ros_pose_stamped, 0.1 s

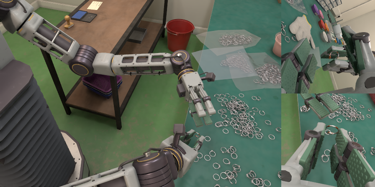R 783 77 131, 31 79 -53, 93 -37 0, 20. L 799 165 152, 50 -86 -11, -6 -16 99, 53. Camera 743 -287 700, -21 64 -74, 95 32 0
right_pose: {position: {x: 0.7830, y: 0.0767, z: 0.1309}, orientation: {x: -0.725, y: -0.491, z: -0.400, w: 0.271}}
right_gripper: {position: 0.0198}
left_pose: {position: {x: 0.7995, y: 0.1646, z: 0.1519}, orientation: {x: 0.729, y: 0.146, z: 0.216, w: 0.633}}
left_gripper: {position: 0.0533}

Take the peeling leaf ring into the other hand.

right_pose: {position: {x: 0.7827, y: 0.0770, z: 0.1306}, orientation: {x: -0.725, y: -0.491, z: -0.400, w: 0.271}}
right_gripper: {position: 0.0142}
left_pose: {position: {x: 0.7838, y: 0.2051, z: 0.1640}, orientation: {x: 0.728, y: 0.146, z: 0.216, w: 0.634}}
left_gripper: {position: 0.0675}
